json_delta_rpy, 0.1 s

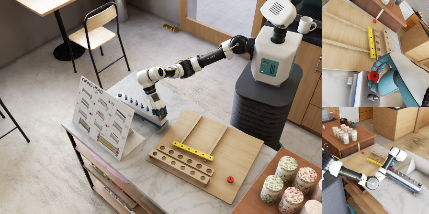R 500 -432 925, 0 0 -100, 48 88 0, 23, tips 16 27 123, 23 66 124, 6 66 123, -10 40 63, -21 39 57. Base. Camera 1431 195 2160, -57 -38 -73, -50 86 -6

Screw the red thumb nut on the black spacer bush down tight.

{"arm": {"position": {"x": 0.3, "y": 0.1, "z": -0.2}, "rotation": {"roll": 0.0, "pitch": 0.1, "yaw": -6.0}, "grip": 0.08}}
